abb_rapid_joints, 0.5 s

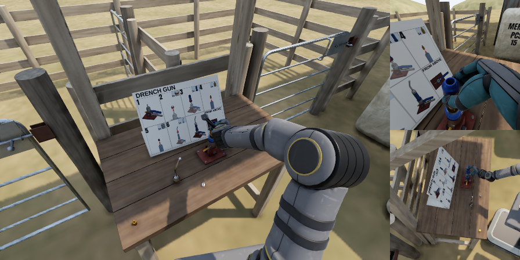R joints 44 27 49 116 59 -30 -3, 600 -18 174, 63 37 -68, 51 -86 0, 21, tips 12 22 104, 18 55 105, 3 57 105. Torso joints 592. Base. Camera 21 148 710, 72 -11 -68, -15 -99 0
MoveAbsJ [44.0,27.3,49.4,115.9,59.0,-29.7,-3.4], vmax, fine, tool0;
g_MoveTo 21.3;
Set_thumb [12.1,21.7,104.5];
Set_index [18.4,54.5,105.4];
Set_middle [3.1,56.5,104.8];
Set_torso [592.0];
Set_base [0.0,0.0,0.0];

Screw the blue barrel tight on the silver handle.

MoveAbsJ [10.1,48.8,41.7,80.1,95.1,-91.6,2.8], vmax, fine, tool0;
g_MoveTo 6.1;
Set_thumb [16.9,46.3,95.5];
Set_index [17.1,38.4,99.5];
Set_middle [3.5,49.0,101.9];
Set_base [-0.1,-0.2,0.0];
